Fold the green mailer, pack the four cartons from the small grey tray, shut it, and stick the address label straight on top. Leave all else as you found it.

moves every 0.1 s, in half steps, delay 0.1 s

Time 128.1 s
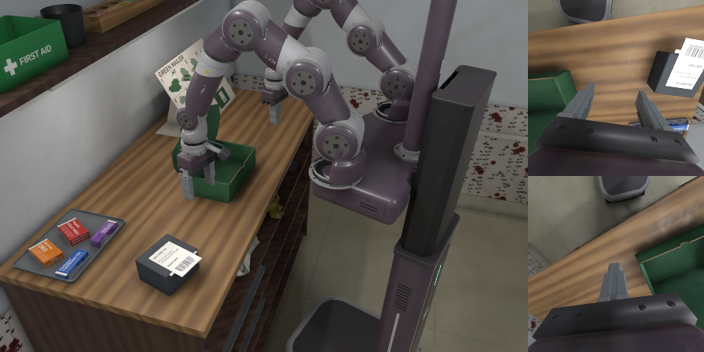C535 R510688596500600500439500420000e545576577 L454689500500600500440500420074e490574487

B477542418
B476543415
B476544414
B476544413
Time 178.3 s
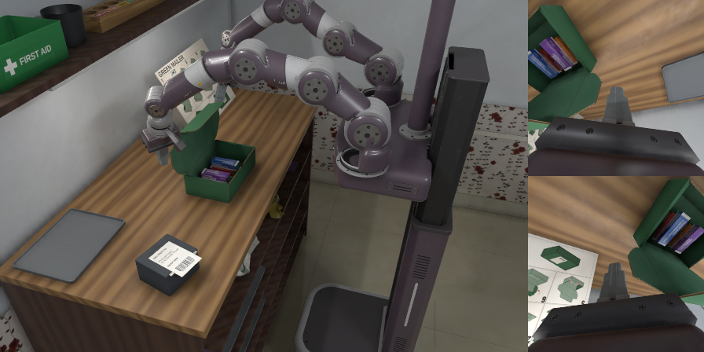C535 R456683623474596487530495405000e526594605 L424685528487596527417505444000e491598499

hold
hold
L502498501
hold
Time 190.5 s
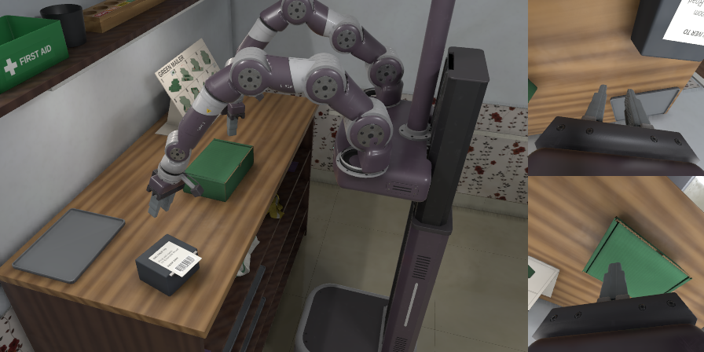C535 R470694587491600503536506407000e524587580 L423703491461592503444480420034e493599488

R505498568484564505500 L474490382472522528500
R504500573480564508500e503504533 L481488379470522527500e516518445
R505502575480564508500e504504531 L487484375468520526500e525524445
R505502571482558508500 L491480373464520526500e524518442
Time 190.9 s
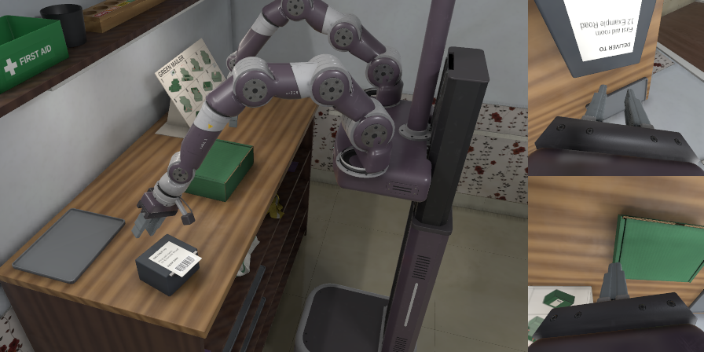C535 R470694602487599496489494401000e525587590 L417702467444583493439454436034e494600478

R504502548487536507500 L499478375462522525500e518512441
L507476381462524525500
R502498501500502500500 L515474395465528527500
L522474412467534528500
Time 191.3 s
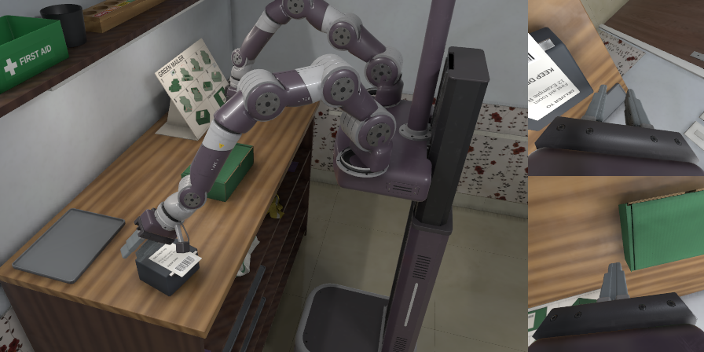C535 R471694610482598491468486406000e527588598 L417698443429568485440429462034e498603466

L530476435473538526500
L541478454475540525500
L553478476480542525500
L565480494487546525500
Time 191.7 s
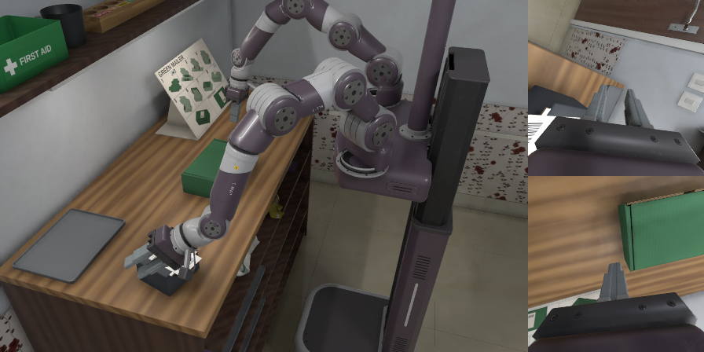C535 R471694609482598492467486406000e527588598 L423693430415552495449414493034e504604453

L578482510492548523500
L592484524498550521500
L602482538505550521500
L609480547510548519500
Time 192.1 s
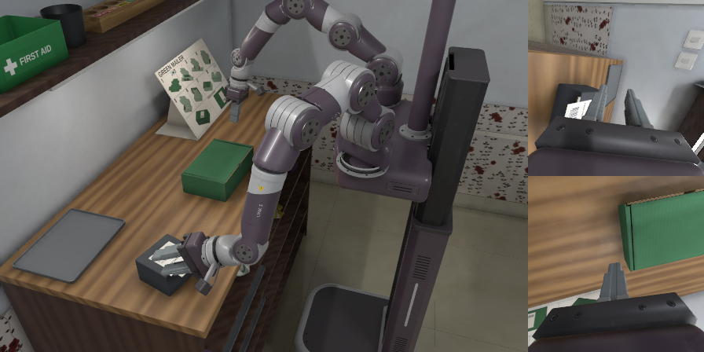C535 R471694609482598492468486406000e527588598 L440690432410538522464408512034e513606441

L611478552513546518500
L605478549514542516500
L569486532510528510500
L526494514
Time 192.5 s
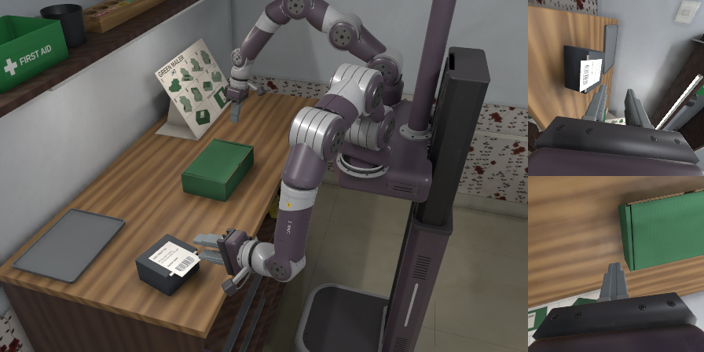C535 R471694609482598492468486406000e527588598 L462686441417525550479403513034e524607432

hold
L501498503
hold
hold
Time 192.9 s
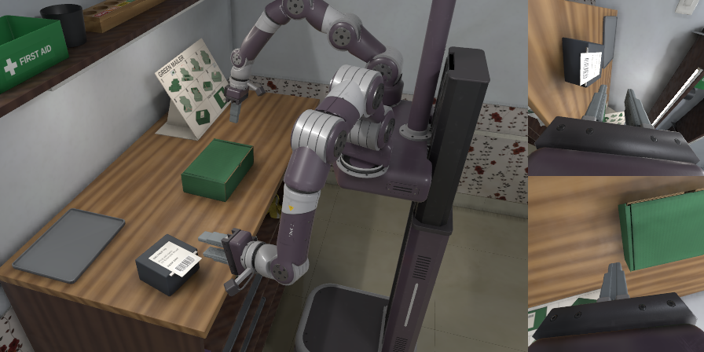C535 R471694609483598492468486406000e527589598 L463686442419524553480403513034e525608431

hold
hold
L496528503501500503500
L492556502503500504500
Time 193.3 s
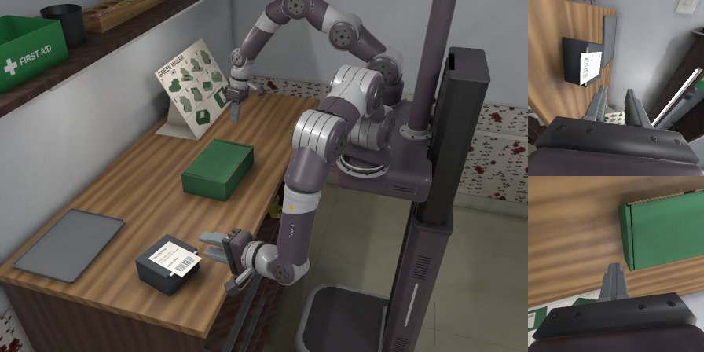C535 R471694609482598492468486406000e527588598 L463686442419524553480403513034e525608431

L490570502503500506500
L490570502503500506500
L486568506503500506500
L476560512
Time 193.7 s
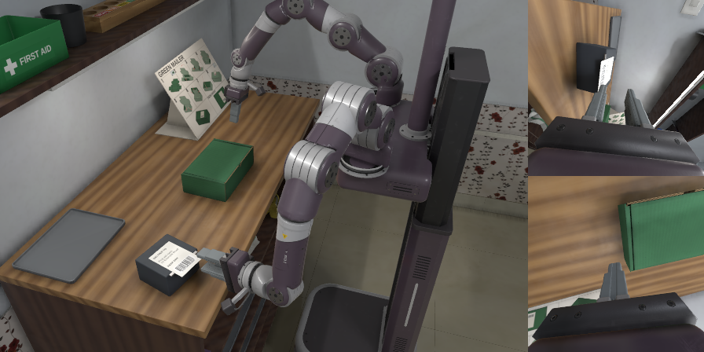C535 R471694609482598492468486406000e527588598 L460701442418519555484402510034e522623428

L460544524501498503500
L451526533
L463512528
L478504516
